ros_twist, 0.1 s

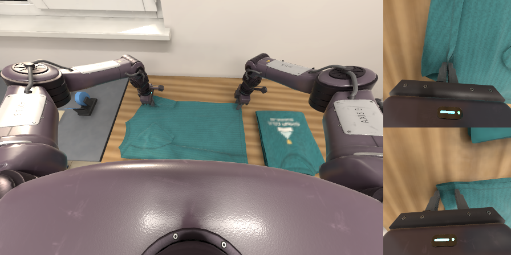R 597 -261 19, 0 0 -100, -100 2 0, 37. L 584 262 20, 8 -1 -100, -100 2 -8, 3. Base. Camera 119 3 664, 43 2 -90, 4 -100 0

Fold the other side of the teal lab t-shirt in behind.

right_twist: {linear: {x: -0.010, y: 0.000, z: -0.010}, angular: {x: 0.00, y: 0.00, z: 0.00}}
right_gripper: {position: 0.037}
left_twist: {linear: {x: 0.000, y: 0.000, z: 0.000}, angular: {x: 0.00, y: 0.00, z: 0.00}}
left_gripper: {position: 0.005}
cmd_vel: {linear: {x: 0.000, y: 0.000}, angular: {z: 0.00}}
